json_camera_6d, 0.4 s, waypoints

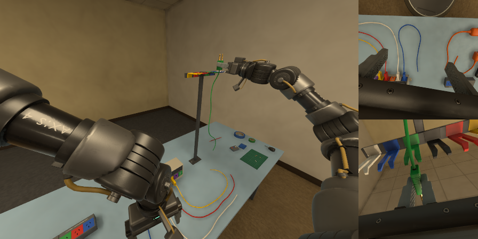R 216 -287 624, -60 -47 65, -79 26 -55, 13. L -62 309 337, 0 90 44, -90 19 -39, 110. Base. Head -25 26. Camera 755, 0 -90 -44
{"right": {"position": [0.216, -0.287, 0.624], "rotation": [-0.087, 0.843, 0.531, -0.793, 0.264, -0.549], "gripper": 0.013}, "left": {"position": [-0.062, 0.309, 0.337], "rotation": [0.429, 0.395, -0.812, -0.903, 0.187, -0.386], "gripper": 0.110}, "base": [0.000, 0.000, 0.000], "head": [-0.443, 0.453]}

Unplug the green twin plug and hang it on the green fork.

{"right": {"position": [0.194, -0.292, 0.654], "rotation": [-0.087, 0.842, 0.533, -0.794, 0.264, -0.547], "gripper": 0.000}, "left": {"position": [-0.061, 0.309, 0.337], "rotation": [0.429, 0.395, -0.812, -0.903, 0.187, -0.386], "gripper": 0.110}, "base": [0.000, 0.000, -0.001], "head": [-0.444, 0.456]}
